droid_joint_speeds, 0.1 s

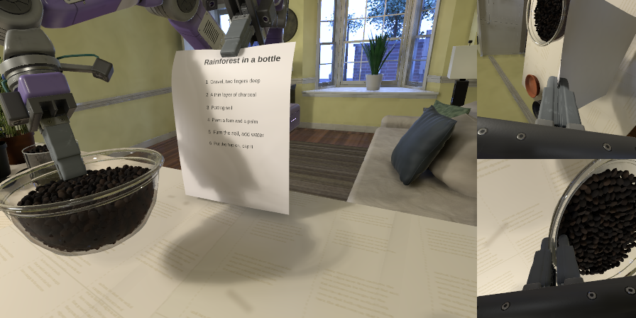R joints 73 32 -28 58 40 71 1, 131 -759 1065, 37 -9 -93, 89 -24 38, 9. L joints -69 72 -2 38 13 40 66, 266 -534 1205, 7 -77 -63, -6 63 -77, 2. Torso joints 278. Camera 517 -946 1201, -49 80 -35, 86 50 -6

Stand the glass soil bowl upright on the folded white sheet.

[0.01, -0.03, 0.01, 0.04, 0.01, -0.01, -0.03, 1.00, -0.07, 0.23, 0.13, 0.13, 0.08, -0.75, -0.09, 1.00, 0.000]
